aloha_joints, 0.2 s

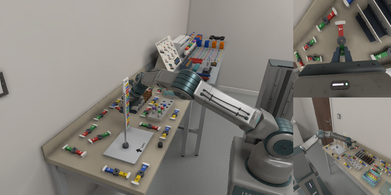R joints 83 64 -51 69 76 56 -26, -115 -712 864, 11 -45 -89, -84 43 -32, 14. Torso joints 470. Base. Camera 815 -222 1491, -83 -32 -46, -37 93 2
[1.452, 1.109, -0.885, 1.199, 1.327, 0.985, -0.462, 0.13, 0.470, 0.000, 0.000, 0.000]

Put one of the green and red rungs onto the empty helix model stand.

[1.422, 0.994, -0.922, 1.348, 1.301, 1.013, -0.539, 0.00, 0.470, 0.000, 0.000, -0.001]
